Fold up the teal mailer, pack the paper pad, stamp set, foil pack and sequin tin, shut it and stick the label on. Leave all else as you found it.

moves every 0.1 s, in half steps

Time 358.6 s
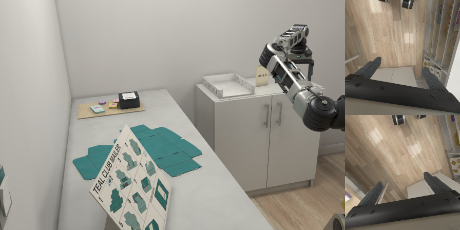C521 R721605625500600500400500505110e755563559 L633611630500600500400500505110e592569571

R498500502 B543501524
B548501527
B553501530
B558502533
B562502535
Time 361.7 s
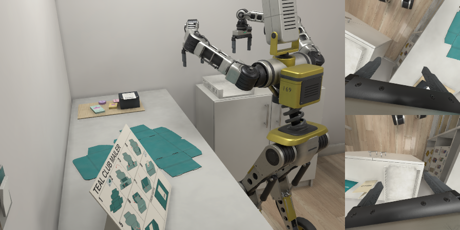C521 R599605777500600500415500447110e662563744 L524611731500600500416500446110e523569660

B502500501
B510500505
B522500511
B534501518
B545501523
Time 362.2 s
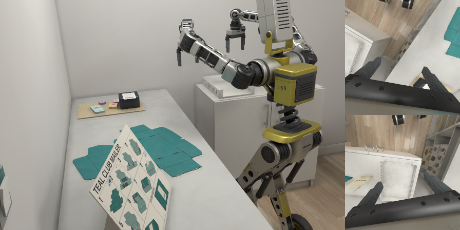C521 R588605784500600500418500443110e654563752 L514611735500600500418500443110e518569663

B553501527
R497502501 B559501530
B563502533
L498500499 B564502533
B563502533
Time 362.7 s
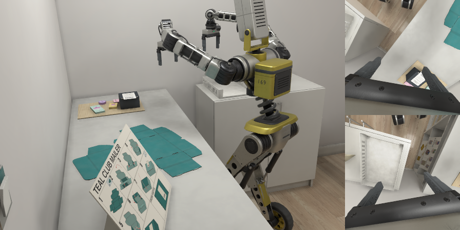C521 R551605805500600500425500434110e622563780 L484611748500600500425500434110e497569676

B559502531
B553502528
B545501523
B535500518
R503498500 L503500500 B524500513
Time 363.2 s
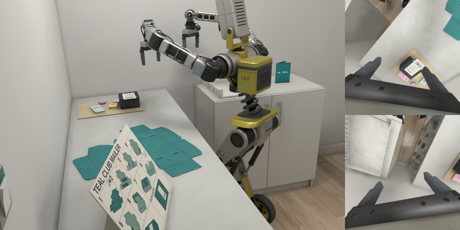C521 R522605818500600500431500427110e593563801 L461611755501600500432500427110e478569685

B512500507
B503500504
R504498499 B499500507
B499500515
B500500523
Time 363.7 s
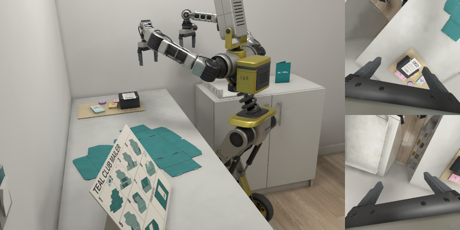C521 R517605817500600500434500425110e588563803 L458611751500600500434500425110e477569683

R496500498 B501500531
L499498498 B501500538
B501500545
L499500498 B500500551
B500500557
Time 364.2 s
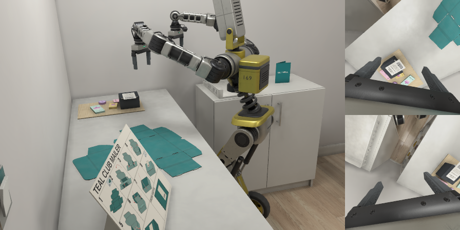C521 R497605803500600500448500415110e571563802 L450611729500600500448500415110e480569667

B500500562
R499500498 B500500567
B500500572
L501500497 B500500575
B500500578
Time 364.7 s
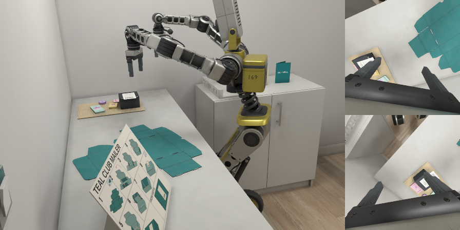C521 R472605776500600500472500404110e544563794 L446611691500600500472500404110e491569640

B500500580
B500500582
B500500583
B500500583
B500500582
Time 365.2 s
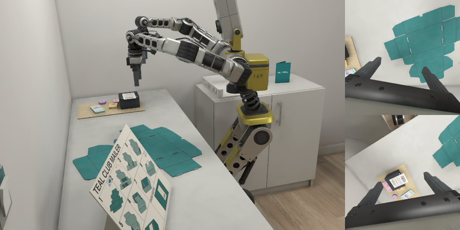C521 R453605736500600500503500400110e515563776 L455611648500600500504500400110e513569613

R500500500 B500500581
B500500579
B500500576
B500500572
B500500568
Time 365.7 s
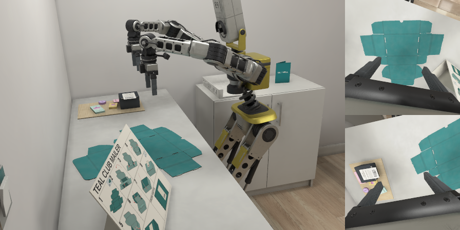C521 R447605696500600500532500405110e495563752 L474611612500600501532501405110e540569596

B500500563
B500500558
B500500552
R499500502 L499500502 B500500546
B500500539
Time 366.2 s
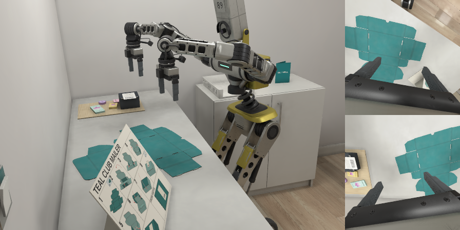C521 R450605668500600500550500414110e485563732 L493611592500600501551500414110e563569588

B500500532
B500500525
R499500502 L499500502 B500500517
R500500504 B500500509
hold
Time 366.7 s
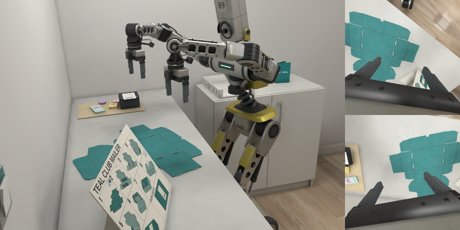C521 R452605659500600500556500417110e482563723 L501611586500600500556500417110e572569587

R500500500 L497500501
hold
L500500500
hold
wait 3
R502502497498502499500
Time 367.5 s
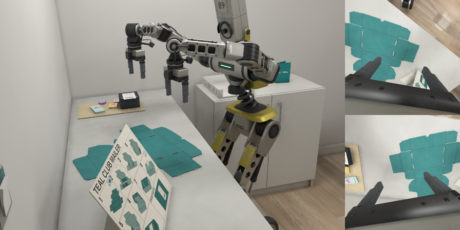C521 R452605659500600500556500417110e482563724 L500611586500600500556500417110e571569587

R505506489495504497500
R508512481491506496500
R513516473487510494500
R519518464483516489500e496506502
R523520458481520485500e496506502
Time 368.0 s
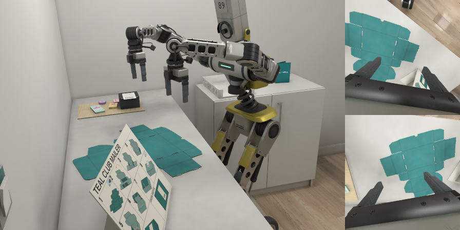C521 R455609652506599488547487413110e481565724 L500611586500600500556500417110e571569587

R527522451478522483500e493510503
R535522444475526479500e491516503
R540520440474532473500e489518505
R543514435473538465500e489518505
R547512433472542460500e488520507
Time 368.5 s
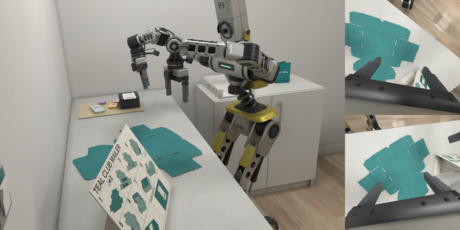C521 R466614636523589461512458410110e479569724 L500611586500600500556500417110e571569587

R548506431473546454500e488522507
R548498431476550446500e487524508
R545492432477556437500e487524508
R539488434480560429500
R528484439484562422500
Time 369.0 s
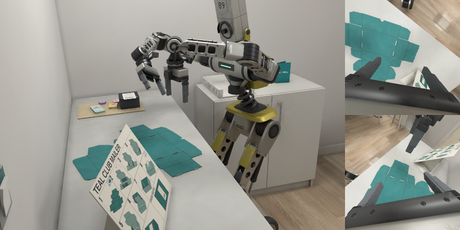C521 R478613618538560429442456432110e476575726 L500611586500600500556500417110e571569587

R516482446486564416500
R505484453490566410500
R489490462495568403500
R477498470498568398500
R464510479499568396500
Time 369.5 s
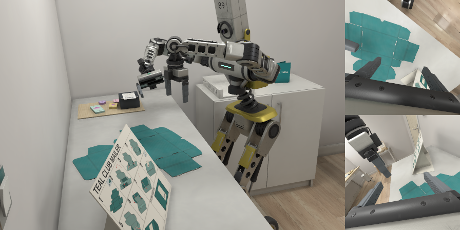C521 R476610607521527406405530487110e473583729 L500611586500600500556500417110e571569587

R454518486501570397500
R447518489502570403500
R441512492501572412500
R439514498499574418500e506484480
R442524512499574422500e507480478
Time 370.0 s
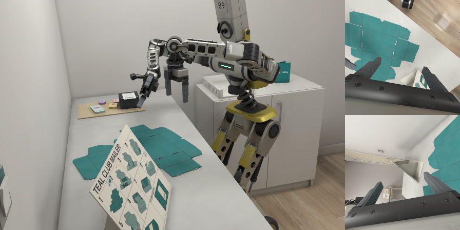C521 R461615605476527407471590533110e473584727 L500611586500600500556500417110e571569587

R446534527499576425500e509478479
R454542541500578431500e509480479
R464548555502578439500e509482479
R471552569501580443500e509480482
R475556584497586443500e508484488
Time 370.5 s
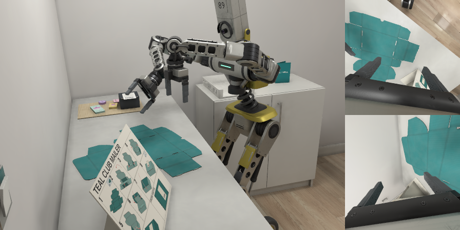C521 R450628619441553439552583522110e475579722 L500611586500600500556500417110e571569587

R480558592493586438500e501498498
R487556589491580434500e495508516
R497552582490574436500
R511548574492568440500
R521542569494564443500
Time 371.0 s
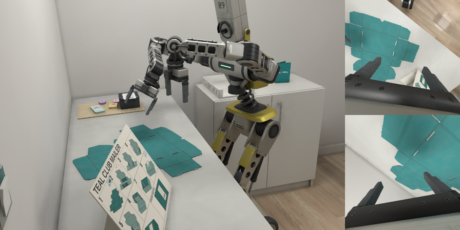C521 R450642642452584475585538465110e473582726 L500611586500600500556500417110e571569587

R527534561498560448500
R531528554500554452500
R536520548501548458500
R536514540503542463500
R533510534503536466500
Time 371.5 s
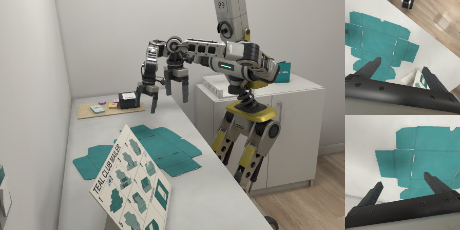C521 R459648656482598492568506427110e472586731 L500611586500600500556500417110e571569587

R530506527504530469500
R526502522504526476500
R522500517503520481500
R517500514503514485500
R511500509504510491500
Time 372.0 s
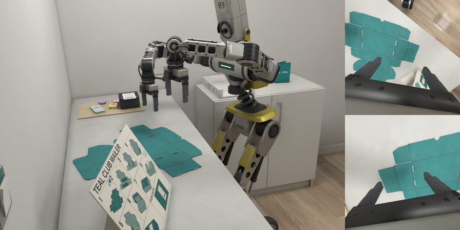C521 R465648661500600497553497415110e471588734 L500611586500600500556500417110e571569587

R505500503
hold
R500500500498500499500
hold
hold
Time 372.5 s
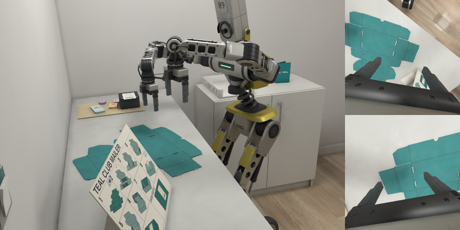C521 R465648661502600496552496414110e471588735 L500611586500600500556500417110e571569587

L507536504500502500500
L515576510502504501500
R500500500 L521604512503504502500
L524618514503504502500e529540467
L528624516503506502500e524542470
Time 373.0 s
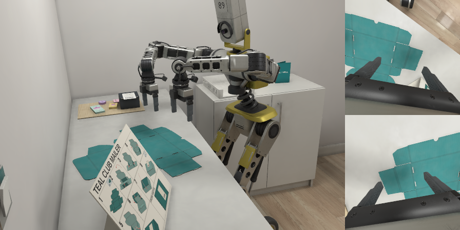C521 R465648661502600496552496415110e471588735 L505636589499600502553502415110e577577580

L526616515e518542476
L515572510502502501500
L504524505
hold
hold
E499502
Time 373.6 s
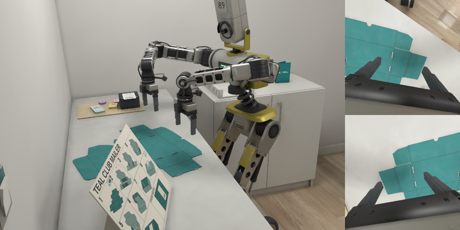C521 R465648661502600496552496414110e471588735 L508648591498600503552503415110e579583577

E491519
E477548
E462580
E453601
E452604
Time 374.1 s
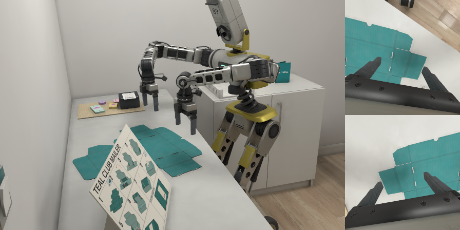C521 R465648661502600496552496415110e471588735 L508648591498600503552503415110e579583577

E460585
E475553
hold
hold
hold
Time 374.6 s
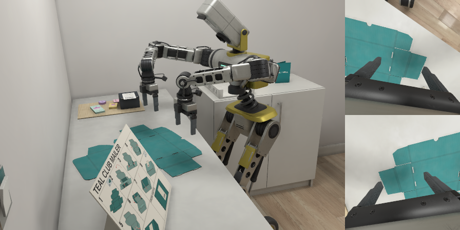C521 R465648661502600496552496415110e471588735 L508648591498600503552503415110e579583577

hold
hold
hold
R506526489502500501470 L495526509500500500470
R513556479e497518470 L487556521498500499500
R518582470504500501500e498526461 L482582530
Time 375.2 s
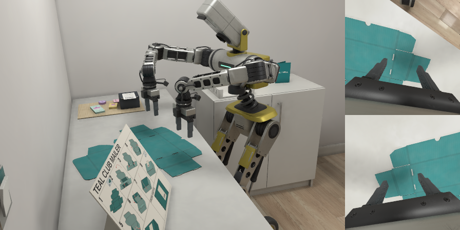C521 R467656658501600498552497414080e471590732 L506656594499600502552503415080e577585577

R522594465e499536451 L480594536498500499500
R520602469502500501500e500546454 L482602530496500499500
R514598477502500501500e502546461 L486598523
R508572488 L491572514498502499500
R505542497501500503500 L499542504
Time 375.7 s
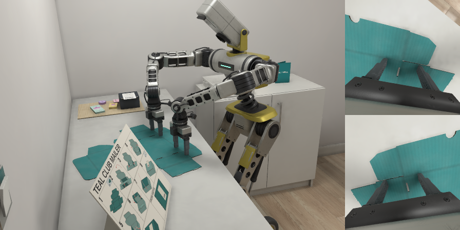C521 R471680652501600500552500414080e471601721 L502680600500600500551500414080e566596581

R509518505 L509518505
R518506510 L520506511
R533506521 L536506520
R549506530 L550506528e523484488
R559506538 L560506536
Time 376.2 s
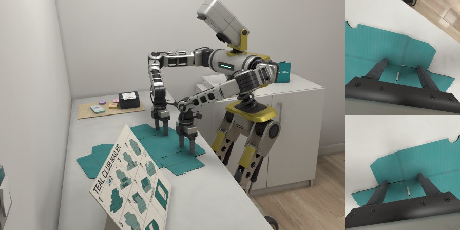C521 R479680657499600500552500414080e471601723 L510680604499600500552500414080e570595579

R565506540 L566506538
R561506538e498494520 L564506535
R556506535e499492516 L557506531
R542506526 L543506524e512496495
R529504520 L531504516
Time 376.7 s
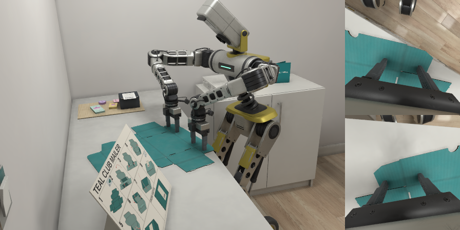C521 R492680665500600500552500414080e470599728 L524680612500600500551500414080e576592576

R513494512 L519494506
R502484513501498498500 L514484496
R486480529497500497500 L519480473504500501500
R478486548495500496500 L530486457507500504500
R485492535 L522492469
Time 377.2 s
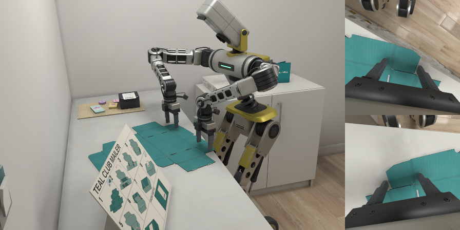C521 R490677673502600498552497414080e470598737 L530677607498600503552504414080e585591573

R494498513498500499500 L507498490
hold
hold
R502516501 L501516498
R502530501 L503530499
